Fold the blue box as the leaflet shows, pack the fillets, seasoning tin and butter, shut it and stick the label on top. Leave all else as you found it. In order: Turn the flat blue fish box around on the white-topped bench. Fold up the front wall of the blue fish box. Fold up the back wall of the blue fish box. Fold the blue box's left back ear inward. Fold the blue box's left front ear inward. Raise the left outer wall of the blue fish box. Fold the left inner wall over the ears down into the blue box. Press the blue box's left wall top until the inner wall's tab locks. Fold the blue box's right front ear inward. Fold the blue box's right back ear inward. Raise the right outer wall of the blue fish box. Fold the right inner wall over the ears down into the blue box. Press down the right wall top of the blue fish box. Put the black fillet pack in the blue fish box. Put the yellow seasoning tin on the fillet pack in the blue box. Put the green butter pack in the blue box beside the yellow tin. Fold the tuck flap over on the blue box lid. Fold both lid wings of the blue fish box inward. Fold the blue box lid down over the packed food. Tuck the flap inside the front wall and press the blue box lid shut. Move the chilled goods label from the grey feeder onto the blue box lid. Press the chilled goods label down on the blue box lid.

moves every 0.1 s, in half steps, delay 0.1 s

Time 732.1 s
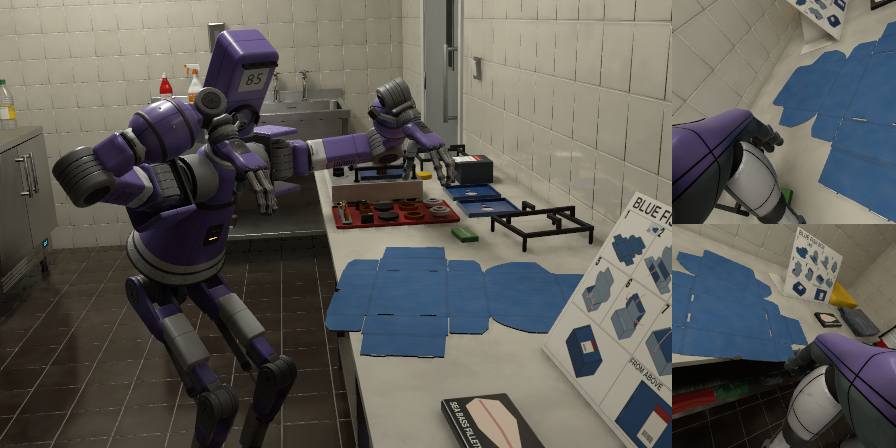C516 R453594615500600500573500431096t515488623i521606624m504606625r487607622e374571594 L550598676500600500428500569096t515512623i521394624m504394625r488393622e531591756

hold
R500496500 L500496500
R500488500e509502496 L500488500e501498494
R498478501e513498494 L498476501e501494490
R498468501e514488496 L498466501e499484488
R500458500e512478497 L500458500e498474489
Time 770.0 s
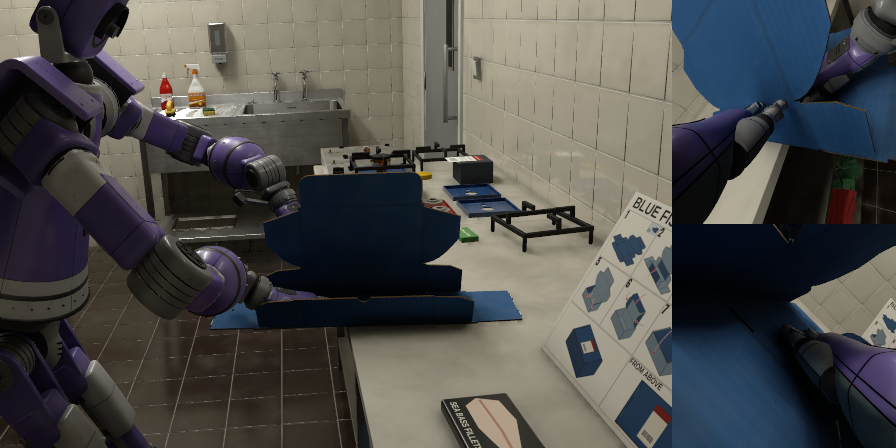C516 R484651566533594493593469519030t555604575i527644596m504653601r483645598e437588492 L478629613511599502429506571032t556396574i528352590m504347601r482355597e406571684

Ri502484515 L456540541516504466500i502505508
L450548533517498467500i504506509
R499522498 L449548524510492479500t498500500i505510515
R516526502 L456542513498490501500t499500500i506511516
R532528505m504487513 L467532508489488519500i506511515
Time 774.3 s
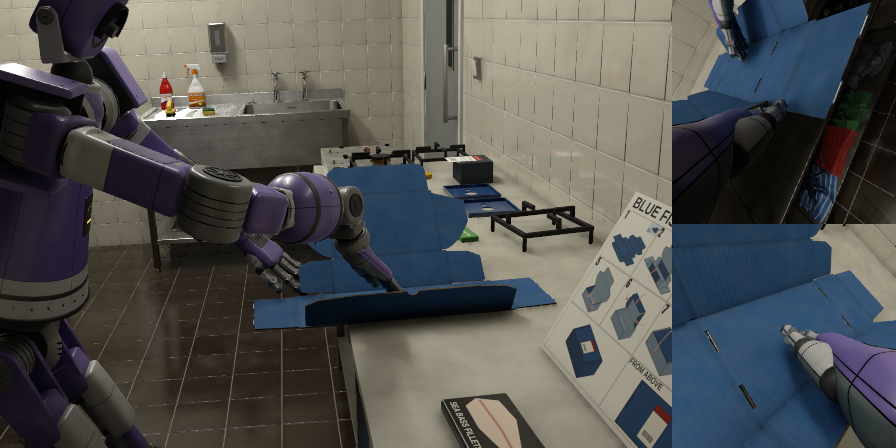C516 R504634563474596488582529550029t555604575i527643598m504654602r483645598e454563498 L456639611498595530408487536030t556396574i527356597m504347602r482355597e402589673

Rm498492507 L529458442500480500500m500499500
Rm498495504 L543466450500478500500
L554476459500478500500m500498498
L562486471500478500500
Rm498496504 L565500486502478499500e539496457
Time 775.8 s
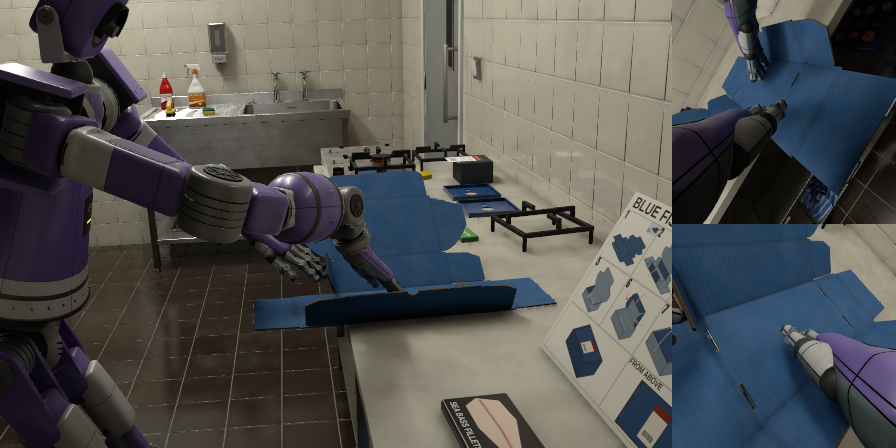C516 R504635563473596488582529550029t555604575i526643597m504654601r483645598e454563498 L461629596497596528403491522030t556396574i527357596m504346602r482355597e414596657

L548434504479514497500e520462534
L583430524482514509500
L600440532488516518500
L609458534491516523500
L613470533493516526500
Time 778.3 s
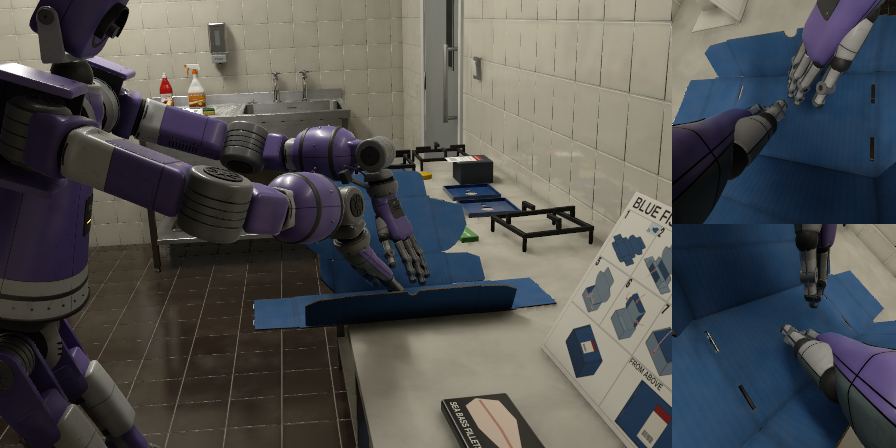C516 R505634563473596488582529550029t555604575i526643597m504653602r483645598e454563498 L517625606469591528433458561030t556396574i527357596m504346602r482355597e449567632

L503546501
R487502499 L501534502
R474482508m499494507 L497532502
R464462507496498505500
R462444501497494499500e498466468 Lm497502502
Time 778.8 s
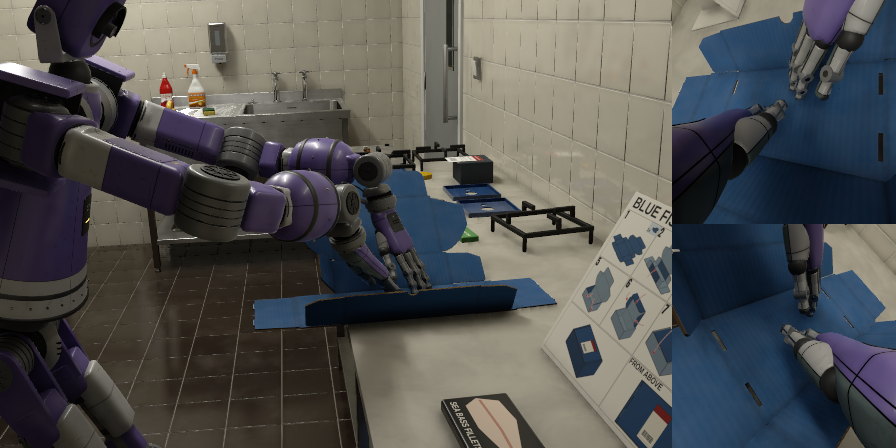C516 R501633564472595487582531549028t555604575i526643597m502650605r483645598e454563497 L518632606473593526431463562031t556396574i527357596m507345600r482355597e447571631

R460434486500490493500m502504496e491460451 Lm497504505
R463430469500486486500m502505494 L491516501m496504506
R464432452500482481500m501505494 Lm496507509
R464436442501482480500
R460458436501488483500
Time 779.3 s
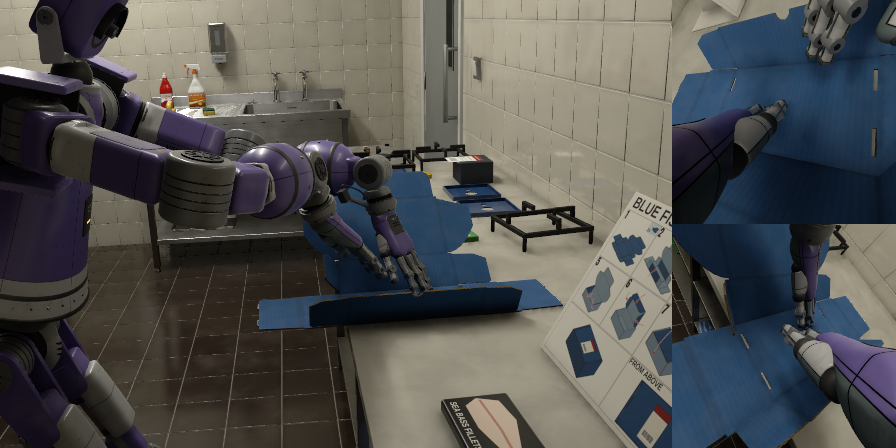C516 R492616558484597484579523557028t555604575i526643597m504652604r483645598e450554484 L518633605473593525431463563033t556396574i527357596m505341595r482355597e447571632

R454480423500496486500
R450502418499502488500 Lm497509510
R450510413501504490500 Lm497509511
R448518414499504491500 Lm497510512
R451532422494502492500 Lm498511512
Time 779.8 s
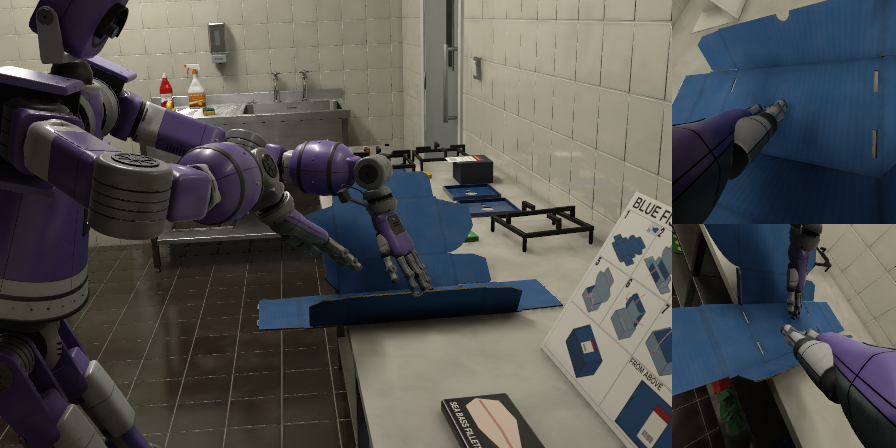C516 R479612539498599484579511560029t555604575i526643597m504653602r483645598e432551463 L519633605474593525431464563032t556396574i527357596m504342596r482355597e447571632

R455550439491498494500 Lm498513514
R461570459488494496500e467508483 Lm498514514
R470580484487494499500 Lm498513513
R482576512488498501500 Lm499513513
R488572537490504499500 Lm499512513
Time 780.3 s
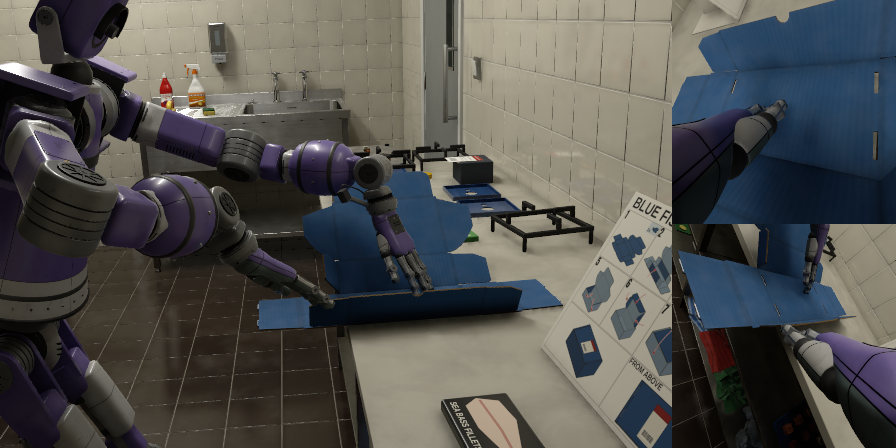C516 R468625525504597477579511561029t555604575i526643597m504653602r483645598e420552455 L519633604474593525431464563031t556396574i527357596m503344598r482355597e447571632

R496568555489510495500
R494550567491512494500 Lm499513514
R485512568497512495500
R482482567499512498500 Lm499514515
R489470570500514500500e547522560 Lm499514515
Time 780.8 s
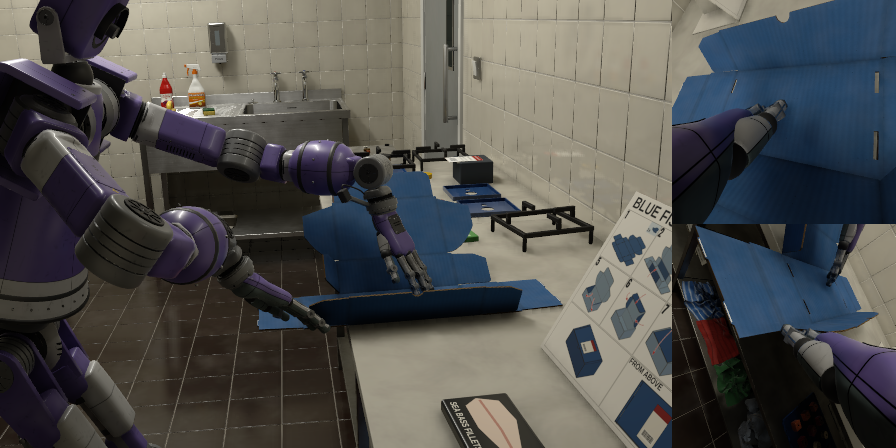C516 R465638538505595469583513554029t555604575i526643597m504653602r483645598e431567467 L519633605474593525431464563031t556396574i527357596m504344598r482355597e447571632

R505472573500516500500e554518570 Lm499515516
R523472574500518500500i501501499 Lm499516517
R533480567501520502500 Lm499517517
R548484557500522500500
R558494543500524500500m502502497 Lm499518517
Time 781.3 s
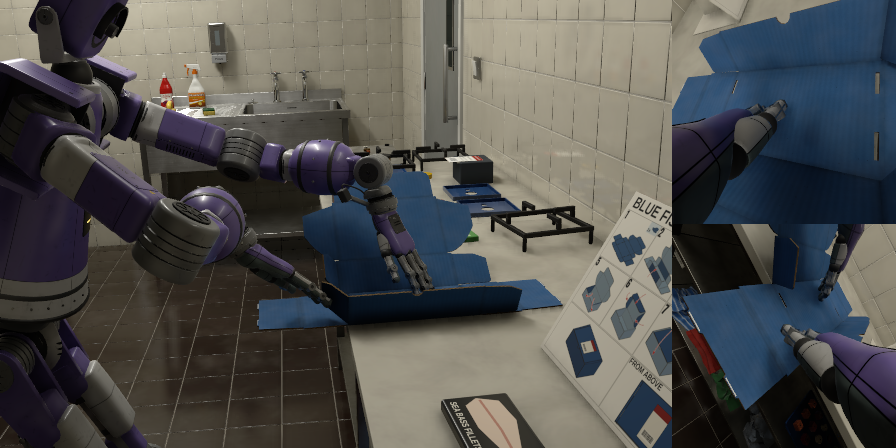C516 R466631555500595469591513540028t555604575i527643597m503651604r483645598e444572485 L519633604474593525431464563031t556396574i527357596m504345600r482355597e447571631

R563500530500524500500m502503497
R544504516500516500500
R507500503500500500500m500501500
R476498492500488500500m499499501r499501498e495492482
R460500483500484500500e489492469 Lm499517515
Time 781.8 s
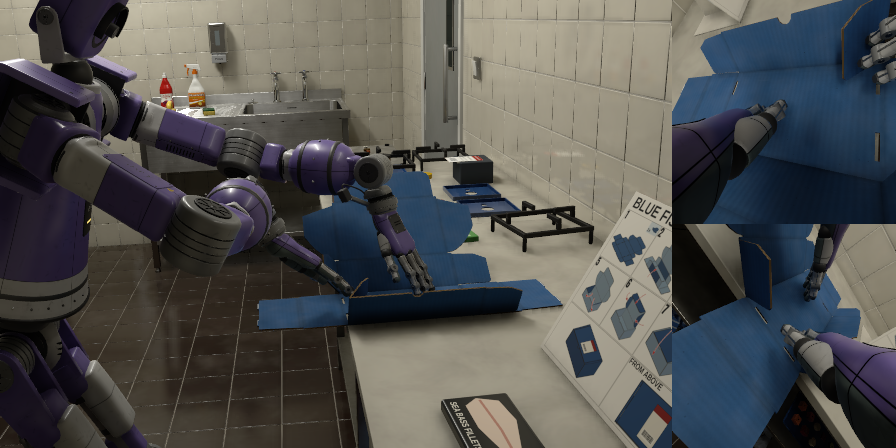C516 R477630562495595470596513526030t555604575i527643597m505655601r483644599e448574495 L519633604475594525431465563030t556396574i527357596m504346601r482355597e447571631

R462502479500484500500m500501499e487494466
R462506475500484500500m500500499 Lm499517516
R468506463501480497500 Lm500518516
R470504443503474493500m500499501r500500501
R474502428504468492500
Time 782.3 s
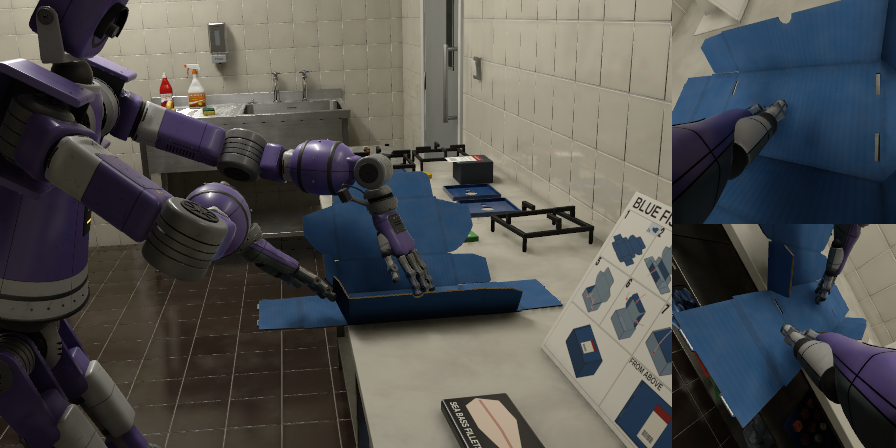C516 R467631556501595469591512540029t555604575i527643597m505653602r482645597e444572485 L519633604474593525431465563030t556396574i527357596m504345600r482355597e447571631

R475504423505466489500 Lm499518517
R474510424507468488500 Lm499518517
R473520427511470488500
R474530428517472486500 Lm499519517
R475542433523476485500
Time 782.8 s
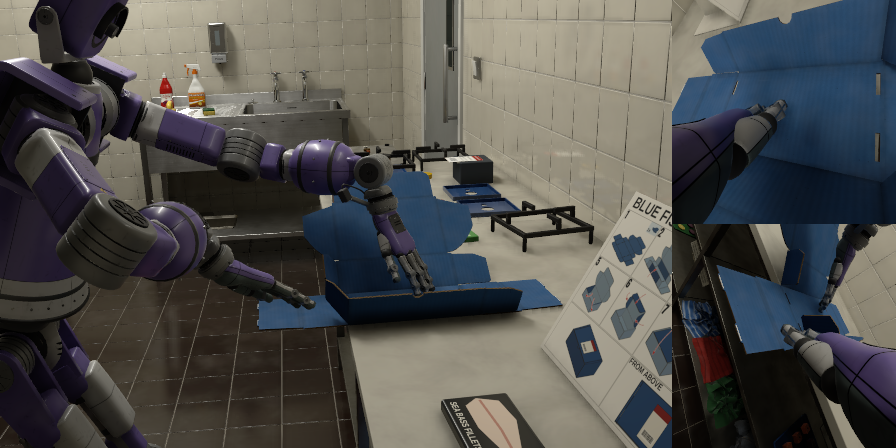C516 R460632538519596478576500565029t555604575i527643597m505653602r482645598e424564460 L519633604474593525431465563030t556396574i527357596m504346601r482355597e447571631

R476556442522478486500
R483572456518482488500 Lm500519517
R491584472513486491500e484522501
R499586488508490494500e504540514
R503572498505494497500e509542518 Lm500520517
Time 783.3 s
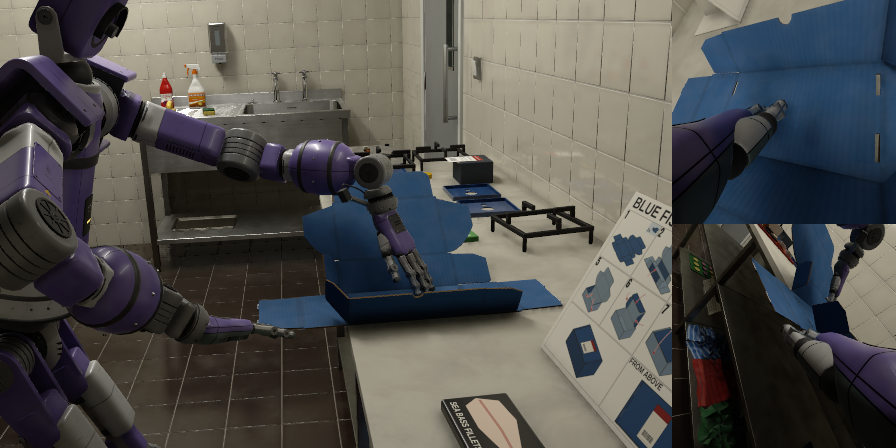C516 R455648525532595499562480576029t555604575i527643597m505653602r482645598e406560451 L519633604474594525431465563030t556396574i527357596m504346601r482355597e447571631

R503540501
hold
hold
hold
Lm500519517
R503500505
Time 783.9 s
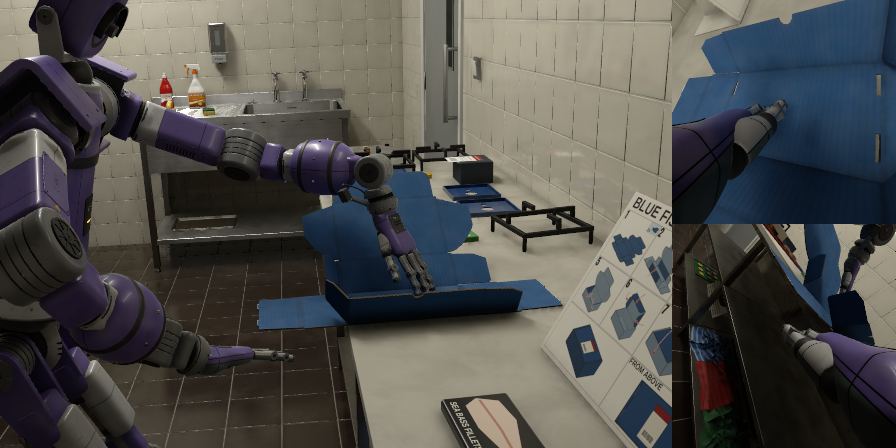C516 R455657524534594502560477577029t555604575i527643597m505653602r482645598e407566453 L519633604475594525431465563030t556396574i527357596m504347602r482355597e447571631

R504502536500498500500
R504506572500496500500
R503510592 Lm500520518
R505506590498496501500
R501486571
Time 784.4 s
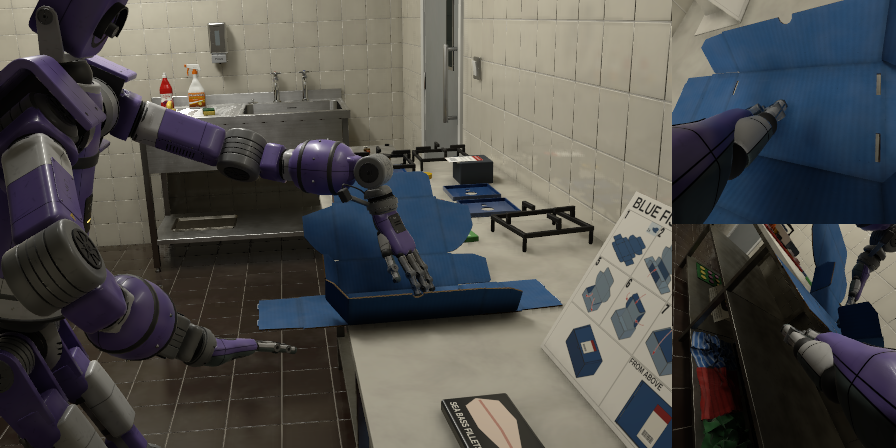C516 R456659536534594502559477578029t555604575i527643597m505653602r482645598e412572458 L519633604474594525431465563030t556396574i527357596m505346601r482355597e447571631

R497462543e524496511
R493442522504502502500e513478494 Lm499520518
R492432513506506506500e504470485
R495430511507510507500e503472486
R504430514507510507500r501500500
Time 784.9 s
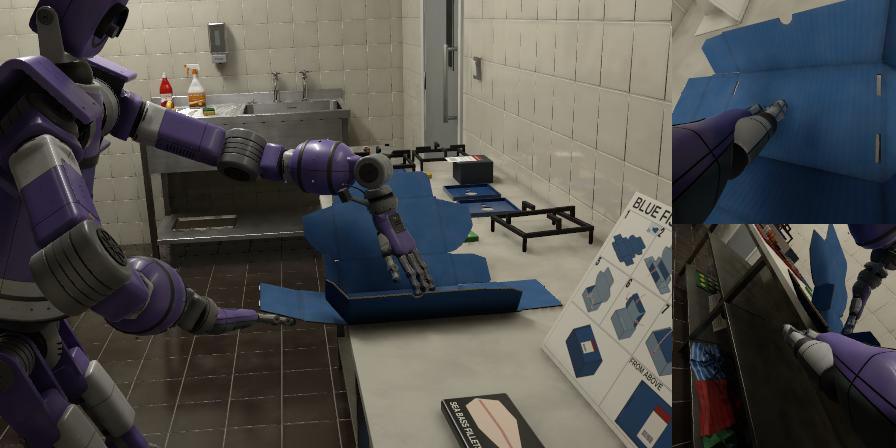C516 R454648547531595503560478577029t555604575i527643597m505653602r482644599e418572461 L519633604475594524431465563030t556396574i527357596m504346602r482355597e447571631

R513432516506510508500
R522432519506512508500r500500499
R532440522506512508500
R538446525507514507500
R544452526507514507500r499503496 Lm500520517
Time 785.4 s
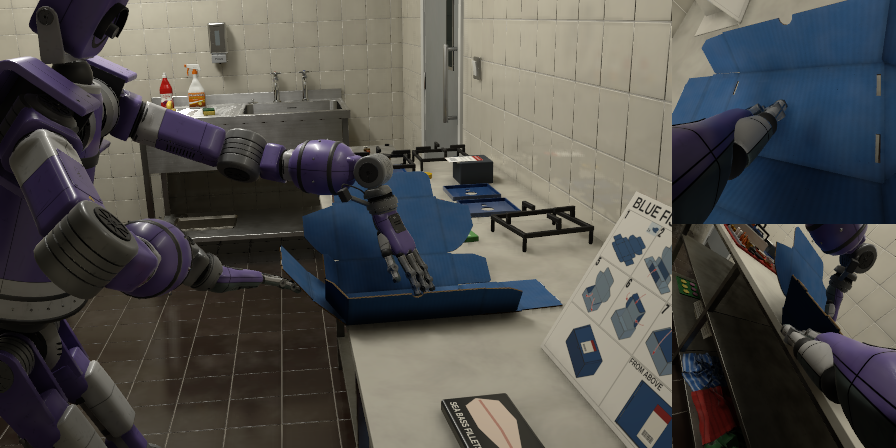C516 R458631551525597505569478569029t555604575i527643597m505653602r483642601e422566460 L519633604475594525431465563030t556396574i527357596m504347602r482355597e447571631

R551456526506516508500r499505495e543486525
R558466526506514508500r498505494e544484526
R563476526507512507500
R563484523507510507500
R568486522506508506500r499501498
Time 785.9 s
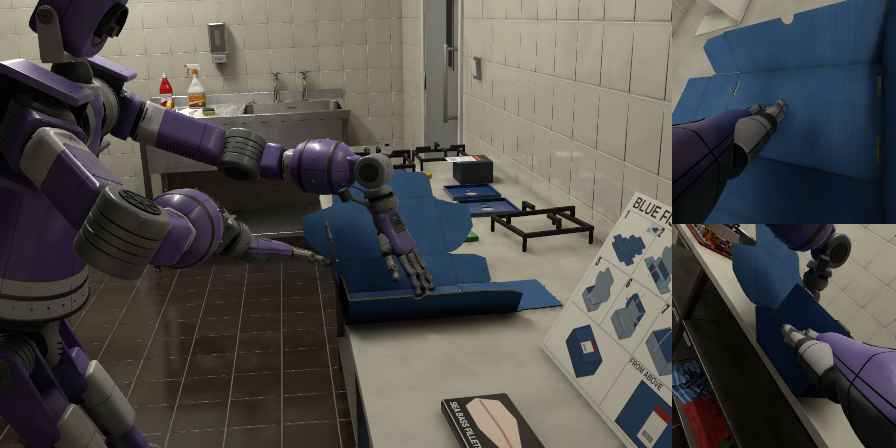C516 R470621558519598508578480559029t555604575i527643597m505653602r482645597e432563466 L519633604475594525431465563029t556396574i527357596m504347602r482355597e447571631

R570494516503502505500r499501499 Lm500519516
R565504505499494506500
R528502491498490504500r500501500
R475492481498488504500r499501499e487474477
R445488474495486503500r499501499
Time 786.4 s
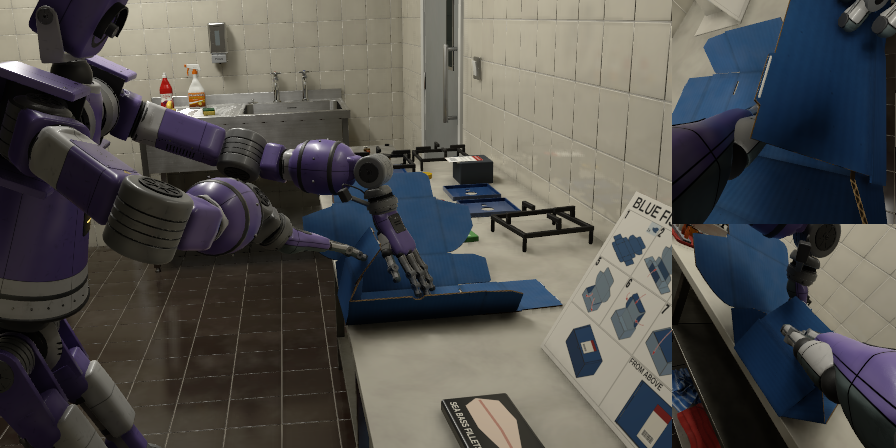C516 R484620560514599510579483559029t555604575i527643597m505653602r482646595e437560470 L519633604475594525431465563030t556396574i527357596m505347602r482355597e447571631

R442490471493484504500r499499501
R445500467491480504500
R450508464489476502500r499499502
R451514463487474502500
R455514465486474500500r500499502
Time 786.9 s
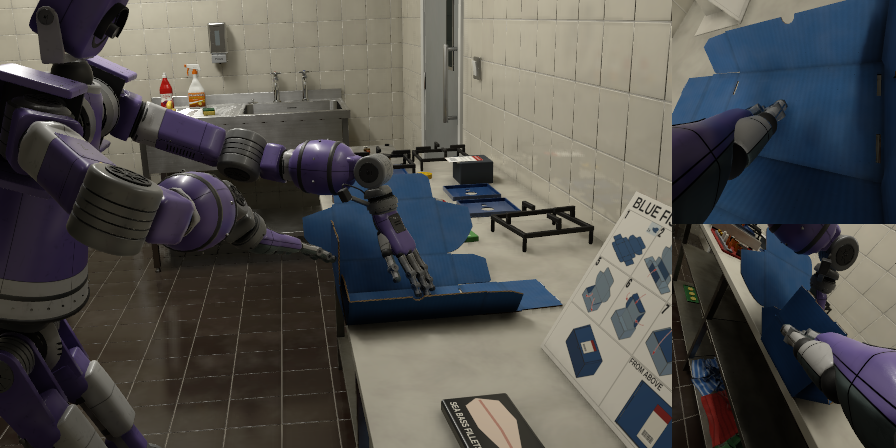C516 R470618552511599506568488572029t555604575i527643597m505653602r482647595e429554461 L519633604475594524431465563030t556396574i527357596m504347602r482355597e447571631

R473510474487476494500r499500500
R493506483487476487500r500500499
R504504488486476483500
R507504488488476482500
R507504488488476482500r500501498
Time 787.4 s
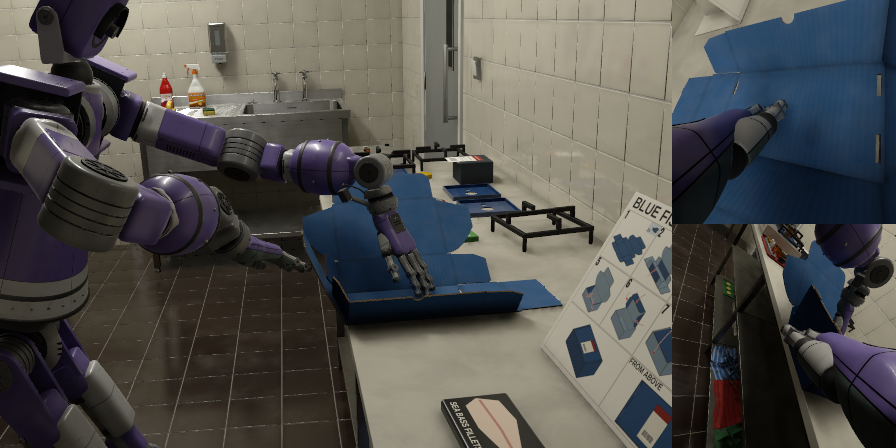C516 R464620545519598497549493587029t555604575i527643597m505653602r482644598e424551457 L519633604475594524431465563030t556396574i527357596m504347602r482355597e447571631

R507504488488476482500 Lm499519517
R507502488488474482500
R507504488488476482500
R507504488488476482500r500503497e495488496
R507504488489476483500
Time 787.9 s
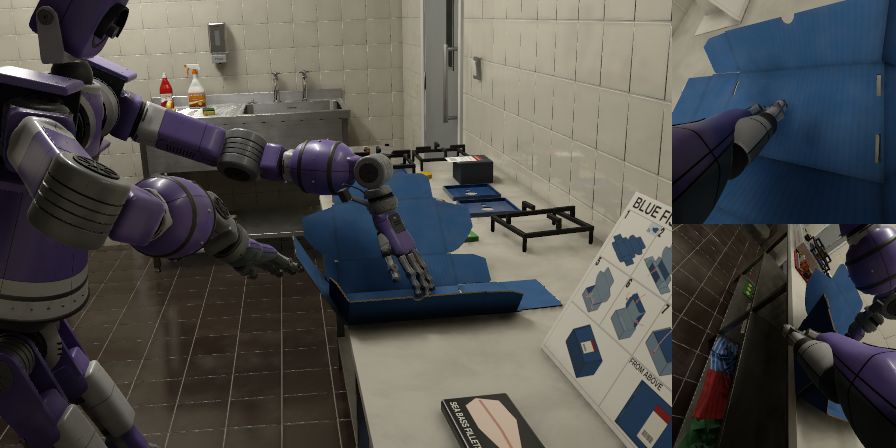C516 R466621542536593492528497596029t555604575i527643597m505653602r482643601e422550455 L519633604475594525431465563030t556396574i527357596m504346602r482355597e447571631

R506502491493486490500r500503497
R503504498498494497500r500502497
Lm500519517
hold
Rr500501498
